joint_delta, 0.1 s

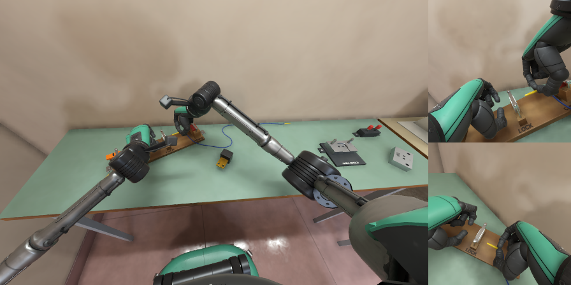R joints 55 18 -45 95 41 -78 35, 553 23 65, -15 23 -96, 94 34 -7, 0, tips 17 37 106, 20 52 108, 7 44 63, -10 43 57, -22 42 52. L joints 29 38 -45 124 -13 -73 80, 538 115 57, 48 -15 -86, -85 -31 -42, 4, tips 18 -33 106, 18 -61 108, 6 -44 74, -10 -40 66, -21 -39 60. Torso joints 214. Base. Head -11 40. Camera 152 -16 460, 64 -15 -76, -19 -98 3

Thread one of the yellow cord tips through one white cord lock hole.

R505479490458488521494501t501504498i501495497m500500500r500500501l500500500 L500496485483485510514501t500500500i499500500m500500500r500500500l500500501 B500500500 E501500
